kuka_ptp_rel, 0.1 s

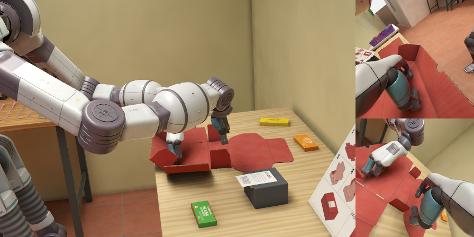R joints 67 23 -67 73 81 -57 -54, 764 38 111, 18 1 -98, 4 100 2, 16, tips 24 33 133, 26 84 135, 9 54 93. L joints 32 32 -33 91 72 -78 -66, 577 137 -1, 0 -1 -100, 3 100 -1, 23, tips 24 -28 131, 25 -89 132, 9 -54 87. Torso joints 556. Base. Camera 641 -1610 823, -2 94 -35, 100 -1 -8

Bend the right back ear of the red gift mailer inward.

R: PTP_REL {A1 -0.11, A2 -0.05, A3 -0.01, A4 -0.09, A5 -0.04, A6 0.09, A7 -0.08}
R: GRIP(15.7)
L: GRIP(20.9)
L: SET_middle({middle_x 0.0, middle_y -0.3, middle_z -2.4})
